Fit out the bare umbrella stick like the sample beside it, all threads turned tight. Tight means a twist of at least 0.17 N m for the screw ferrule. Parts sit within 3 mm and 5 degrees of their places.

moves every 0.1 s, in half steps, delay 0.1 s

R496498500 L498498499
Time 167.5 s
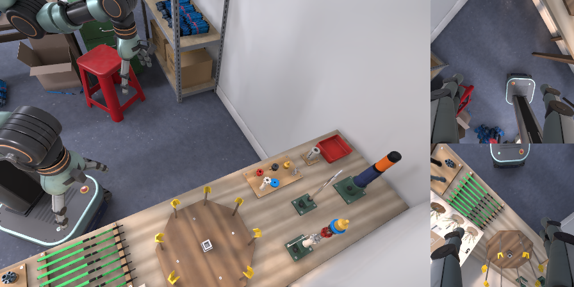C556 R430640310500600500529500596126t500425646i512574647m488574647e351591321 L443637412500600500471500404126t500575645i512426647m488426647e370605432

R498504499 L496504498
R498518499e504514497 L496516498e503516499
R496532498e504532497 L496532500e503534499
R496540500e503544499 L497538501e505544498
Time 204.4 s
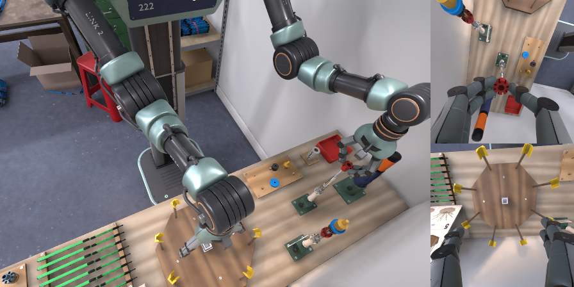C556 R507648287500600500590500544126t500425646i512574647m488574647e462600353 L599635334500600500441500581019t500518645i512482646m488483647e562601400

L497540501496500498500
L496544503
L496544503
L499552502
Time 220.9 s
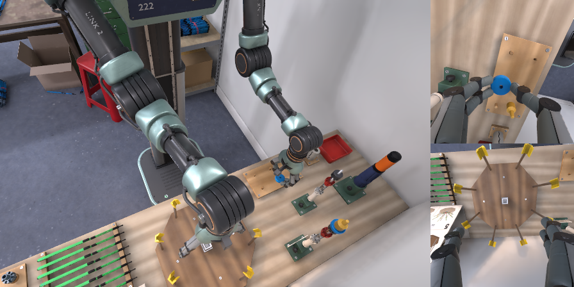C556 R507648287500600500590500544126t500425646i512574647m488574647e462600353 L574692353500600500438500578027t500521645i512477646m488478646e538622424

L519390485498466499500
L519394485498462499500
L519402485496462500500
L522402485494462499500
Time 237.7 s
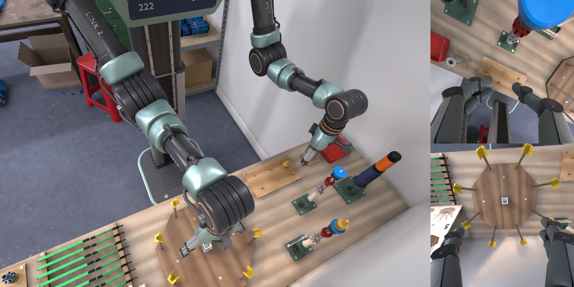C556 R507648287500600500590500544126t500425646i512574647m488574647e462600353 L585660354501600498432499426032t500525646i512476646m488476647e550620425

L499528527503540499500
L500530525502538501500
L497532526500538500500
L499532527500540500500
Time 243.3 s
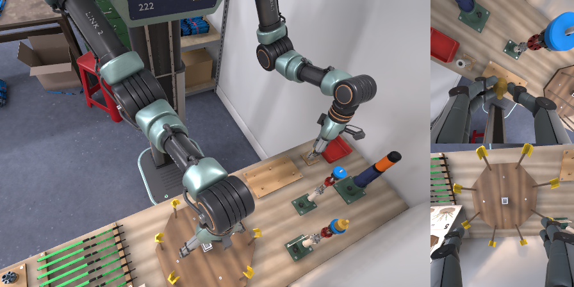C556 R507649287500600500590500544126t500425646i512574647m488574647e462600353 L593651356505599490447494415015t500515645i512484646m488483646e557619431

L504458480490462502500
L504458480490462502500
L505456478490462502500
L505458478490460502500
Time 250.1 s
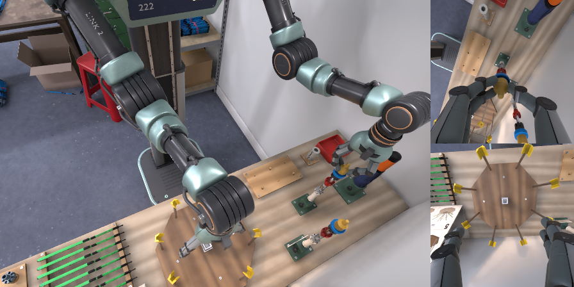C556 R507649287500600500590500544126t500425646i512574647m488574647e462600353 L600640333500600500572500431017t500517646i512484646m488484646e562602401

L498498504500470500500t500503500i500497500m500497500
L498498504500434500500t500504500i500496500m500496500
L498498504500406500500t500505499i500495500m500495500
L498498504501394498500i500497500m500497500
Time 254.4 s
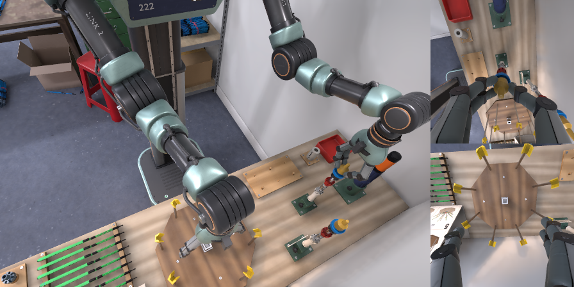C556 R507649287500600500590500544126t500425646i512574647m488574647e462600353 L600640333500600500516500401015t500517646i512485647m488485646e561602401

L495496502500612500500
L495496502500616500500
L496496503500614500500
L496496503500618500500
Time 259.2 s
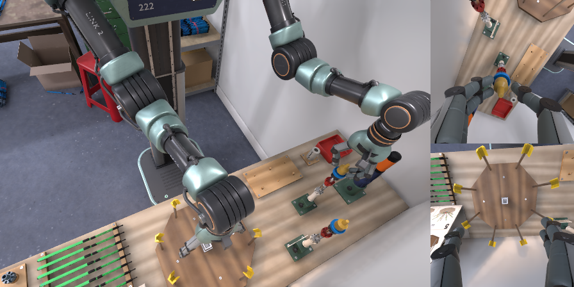C556 R507649287500600500590500544126t500425646i512574647m488574647e462600353 L599639334500600501412500547029t500524646i512478647m488478647e561602401

L497498501500388500500
L497498501500390500500
L498496499500390500500
L498498499501390498500
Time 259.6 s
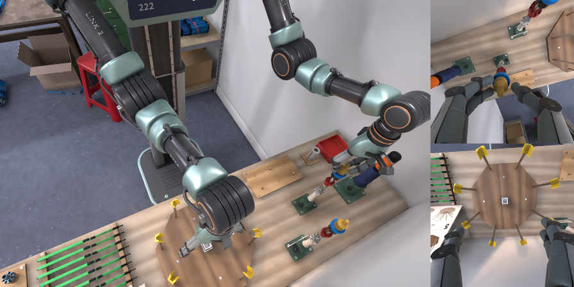C556 R507649287500600500590500544126t500425646i512574647m488574647e462600353 L599639334500600500404500471029t500524646i512478647m488478647e561602401

L498496499501388498500
L499496502500390500500
L499496502498392499500t500494500i500505500m500504500
L499498502500390500500i500506500m500505500
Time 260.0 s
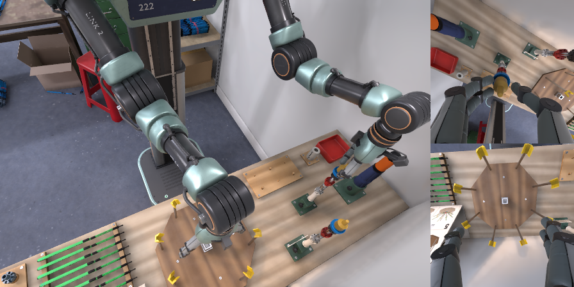C556 R507649287500600500590500544126t500425646i512574647m488574647e462600353 L599639333500600500452500412029t500523646i512478647m488478647e561602400

L499498502500392500500t500494500i500506500m500505500
L499496502500416500500t500494500i500506500m500505500
L499498502501442498500t500499499i500501499m500505500
L496498503500470500500m500505500
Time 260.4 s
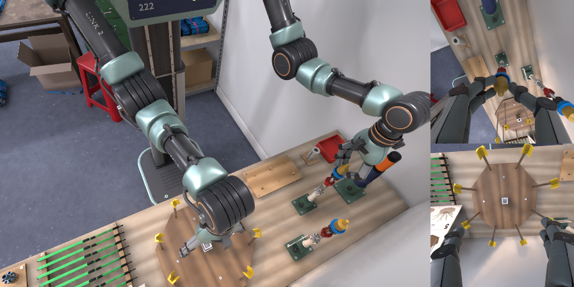C556 R507649287500600500590500544126t500425646i512574647m488574647e462600353 L599639333500600500516500401017t500518646i512483648m488483647e561601400

Lt500493497i500506498m500504498
Lt500487496i500510497m500506497
Lt500486495i500510497m500506497
L497496501501506498500
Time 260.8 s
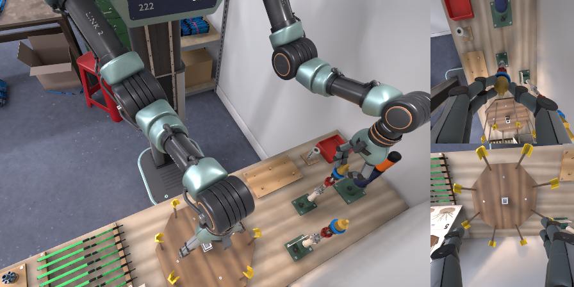C556 R507649287500600500590500544126t500425646i512574647m488574647e462600353 L599639333500600500525500403015t500517646i512484647m488485646e561602400

L496496503501540498500i500510497
L496496503500578500500
L496496503499604502500
L498496504499612502500
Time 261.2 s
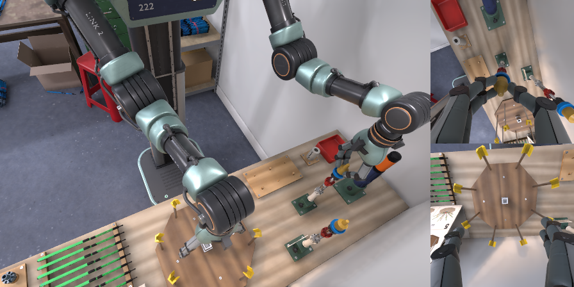C556 R507649287500600500590500544126t500425646i512574647m488574647e462600353 L599639333500600501498501400015t500516646i512484647m488485646e561602400

L498496504500614500500
L498496504498616499500
L498496504498616499500m500508497
L498496504500616500500m500507498
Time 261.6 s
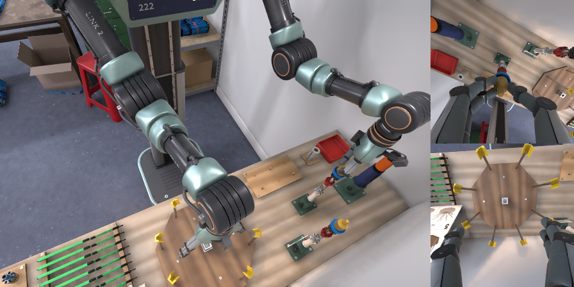C556 R507649287500600500590500544126t500425646i512574647m488574647e462600353 L599639334500600500420500439015t500516646i512484647m488485646e561602401

L498496504500616500500
L499496502500618500500t500488496
L501496503500616500500m500507497
L499496502500614500500
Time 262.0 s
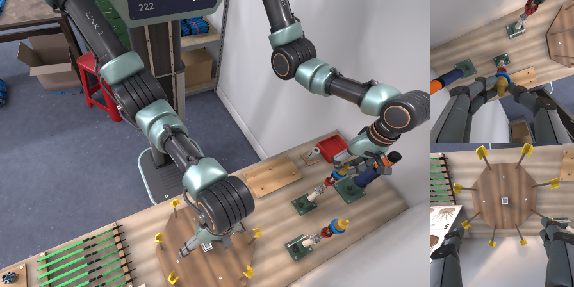C556 R507649287500600500590500544126t500425646i512574647m488574647e462600353 L599639334500600500400500507015t500516646i512484647m488485647e561602401

L499496502500614500500t500486494i500511496m500508496
L499496502500616500500t500487495i500510496m500507497
L500496500500616500500t500486494i500511496m500508497
L500496500500614500500t500484493i500512495m500509496
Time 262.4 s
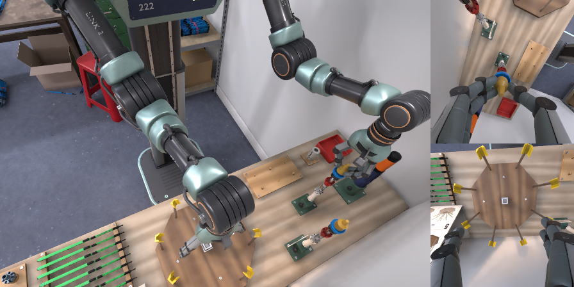C556 R507649287500600500590500544126t500425646i512574647m488574647e462600353 L600639334500600500445500583015t500517646i512484647m488486646e561602401

L498496499500614500500i500513495m500510496
L498496499500616500500
L498496499500616500500
L498496499500614500500
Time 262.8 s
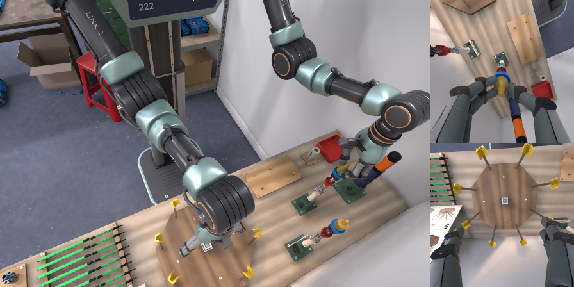C556 R507648287500600500590500544126t500425646i512574647m488574647e462600353 L600639334500600500522500598015t500516646i512484647m488486646e561602401

L498496499500618500500
L496496498500618500500
L496494500500616500500
L496494500500614500500
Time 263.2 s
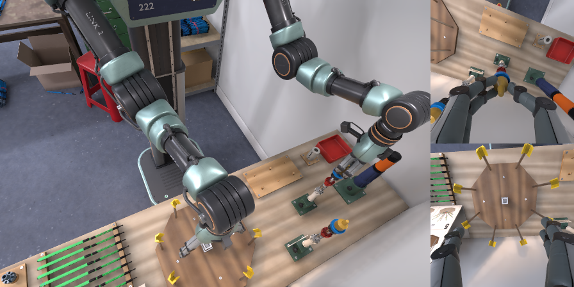C556 R507648287500600500590500544126t500425646i512574647m488574647e462600353 L600639334500600500586500550014t500516646i512484647m488486646e561602401

L496496500500616500500t500486494i500511496m500508497
L496494500500616500500t500488495i500509497m500506498
L495494502500616500500
L495496502500610500500t500491497i500507498m500505499
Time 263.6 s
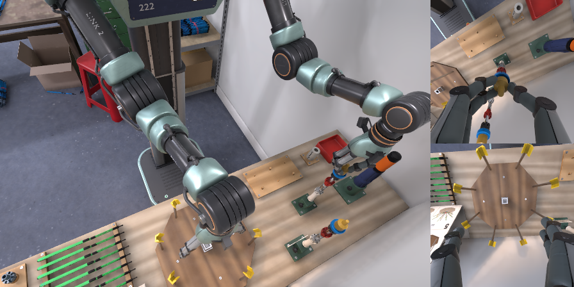C556 R507649287500600500590500544126t500425646i512574647m488574647e462600353 L600639333500600500598500482015t500516646i512484647m488485646e561602400

L495496502500580500500t500497499i500503499m500502499
L496496503500546500500t500501500i500499500m500500499
L496496503500506500500t500502500i500498500m500498500
L496496503500470500500t500503500i500497500m500497500
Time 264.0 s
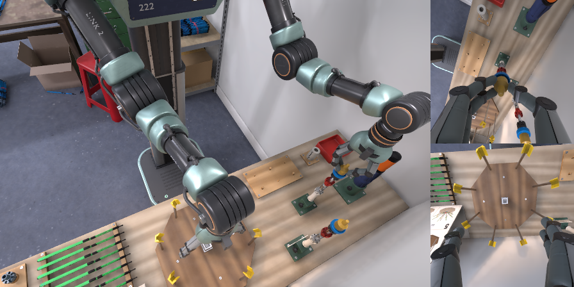C556 R507649287500600500590500544126t500425646i512574647m488574647e462600353 L600639333500600500571500430018t500518646i512483647m488485646e561602400

L499496502500432500500t500504500i500496500m500496500
L499498502500406500500t500505499m500495500
L501498503500392500500t500503499
L498498504500390500500i500499499
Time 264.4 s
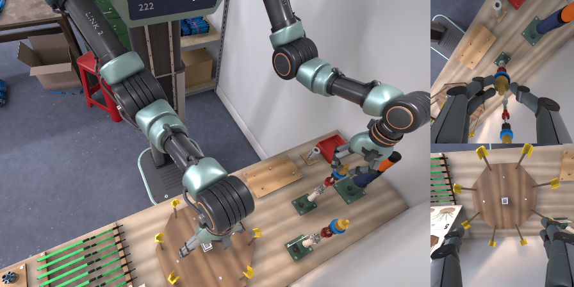C556 R507649287500600500590500544126t500425646i512574647m488574647e462600353 L600639333500600500596500473026t500523646i512479647m488480646e561601400

L498498504501390498500
L498498504501388498500
L498498504500388500500
L498498504500390500500
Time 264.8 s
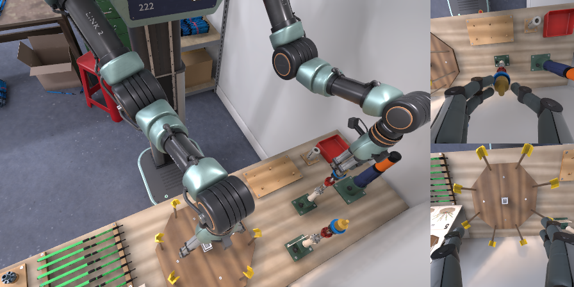C556 R507649287500600500590500544126t500425646i512574647m488574647e462600353 L600639333500600501592500540028t500523645i512479646m488479646e561601400

L498498504500390500500
L496498503500390500500
L496498503500388500500
L496498503500390500500
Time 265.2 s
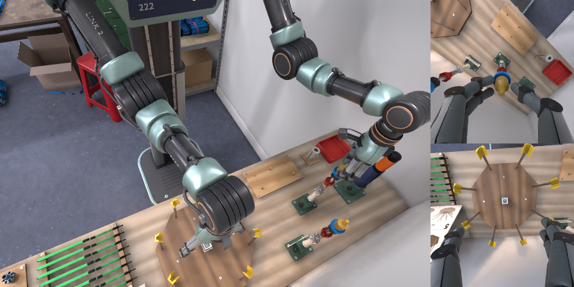C556 R507649287500600500590500544126t500425646i512574647m488574647e462600353 L600639334500600500528500596028t500523645i512478646m488479646e562602401

L496498503501390498500
L496498503501388498500
L496498503498390499500
L496496503498390499500
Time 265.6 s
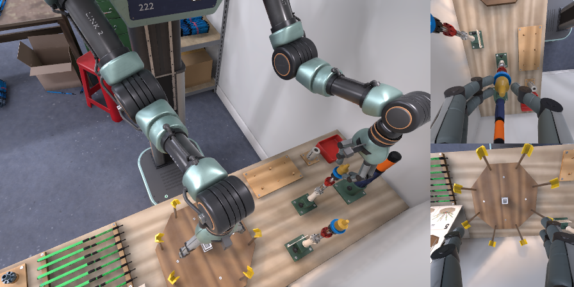C556 R507649287500600500590500544126t500425646i512574647m488574647e462600353 L600639334500600501452499588028t500523645i512478646m488479646e561602401

L496496503500388500500
L497498501500388500500
L497498501500392500500
L497498501500392500500
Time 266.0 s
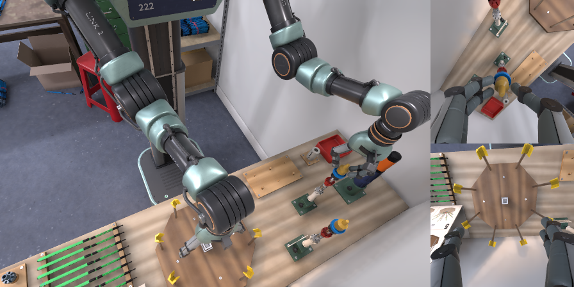C556 R507649287500600500590500544126t500425646i512574647m488574647e462600353 L600639334500600500407500537028t500523645i512478646m488479646e561602401

L496498500500388500500
L497498501501390498500
L497496501501390498500
L497496501500390500500
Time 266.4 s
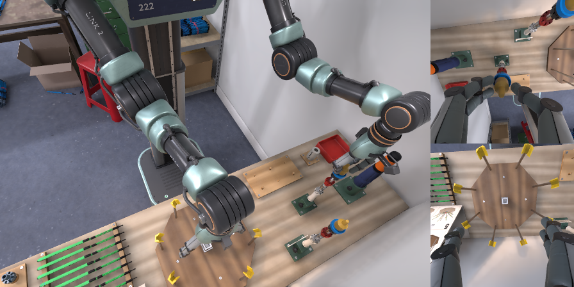C556 R507649287500600500590500544126t500425646i512574647m488574647e462600353 L599640334500600500407500462028t500523645i512478646m488479646e561602401

L498498499500390500500
L500498500500390500500t500496500i500503500m500504500
L500498500501388498500i500504500
L499498502501394498500t500496500i500504500m500504500
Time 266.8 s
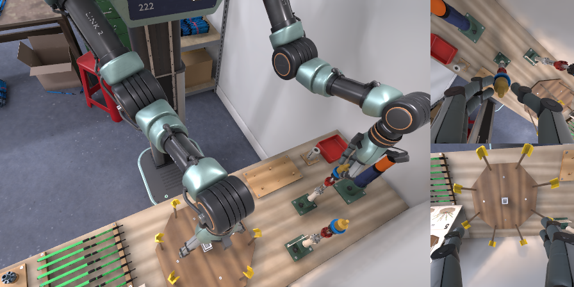C556 R507649287500600500590500544126t500425646i512574647m488574647e462600353 L599639333499600500461500408027t500523645i512479646m488479646e561601400

L497498501500416500500t500496500i500504500m500504500
L497498501498444499500t500496500i500504500m500499500
L499498502498470499500t500496500i500499500m500499500
Lt500501500i500501500m500501500
